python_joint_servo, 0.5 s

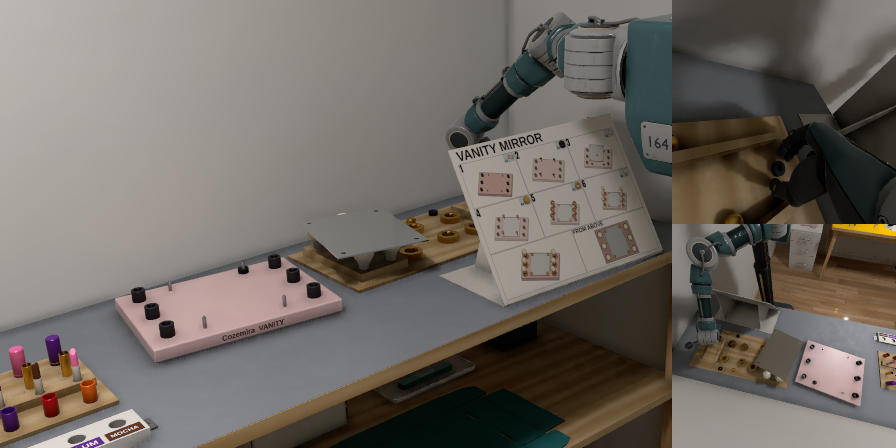R joints 91 132 -139 61 98 -81 155, -219 -612 27, 0 0 -100, -67 74 0, 32, tips 15 24 125, 24 71 125, 6 70 125, -10 40 66, -21 39 60. Torso joints 748. Base. Camera 1158 714 677, -53 -78 -32, -81 58 -7
arm.servo_j([1.594, 2.300, -2.427, 1.059, 1.711, -1.421, 2.711])
arm.gripper.move(0.032)
arm.move_thumb(0.015, 0.024, 0.125)
arm.move_index(0.024, 0.071, 0.125)
arm.move_middle(0.006, 0.070, 0.125)
arm.move_ring(-0.010, 0.040, 0.066)
arm.move_little(-0.021, 0.039, 0.060)
torso.move(0.748)
base.move(0.000, 0.000, 0.000)

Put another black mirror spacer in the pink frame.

arm.servo_j([1.621, 2.294, -2.450, 1.036, 1.705, -1.416, 2.705])
arm.gripper.move(0.026)
arm.move_thumb(0.015, 0.030, 0.125)
arm.move_index(0.024, 0.067, 0.125)
arm.move_middle(0.006, 0.065, 0.125)
arm.move_ring(-0.010, 0.039, 0.066)
arm.move_little(-0.021, 0.040, 0.060)
